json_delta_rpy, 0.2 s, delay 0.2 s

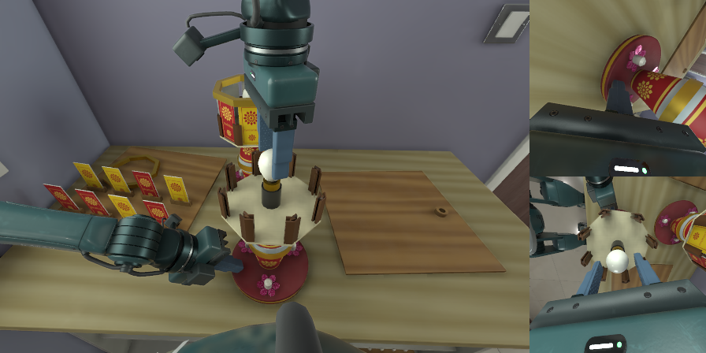R 364 27 300, -1 0 -100, 93 38 0, 56. L 333 94 35, 27 -59 -76, 31 -69 65, 0. Base. Head 6 41. Camera 112 9 482, 75 8 -66, 11 -99 0

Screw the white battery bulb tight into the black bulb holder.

{"right": {"position": {"x": 2.2, "y": -27.7, "z": 17.3}}, "left": {"position": {"x": -0.9, "y": 23.5, "z": 14.7}, "rotation": {"roll": 7.6, "pitch": 3.5, "yaw": 0.8}}}
